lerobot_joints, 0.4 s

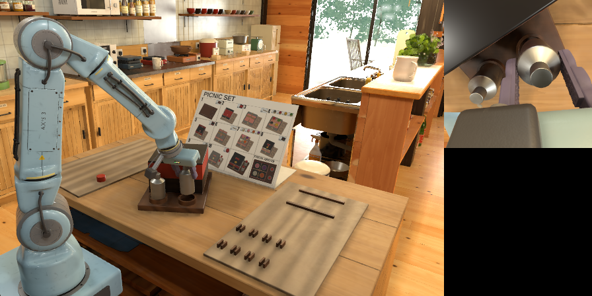R joints 27 3 6 134 16 27 -59, 424 -110 113, 40 1 -91, 18 -98 7, 43. Torso joints 402. Base. Camera -310 -752 563, 78 52 -36, 56 -83 2
{"j1.pos": 26.9, "j2.pos": 2.6, "j3.pos": 5.6, "j4.pos": 134.0, "j5.pos": 16.4, "j6.pos": 26.6, "j7.pos": -59.0, "grip.pos": 60, "t1.pos": 402.4, "forward.pos": 0.0, "left.pos": 0.0, "turn_left.pos": 0.0}

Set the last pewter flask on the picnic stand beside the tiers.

{"j1.pos": 27.0, "j2.pos": 3.0, "j3.pos": 5.8, "j4.pos": 134.6, "j5.pos": 17.4, "j6.pos": 25.4, "j7.pos": -59.4, "grip.pos": 53, "t1.pos": 402.4, "forward.pos": 0.1, "left.pos": -0.1, "turn_left.pos": 0.0}
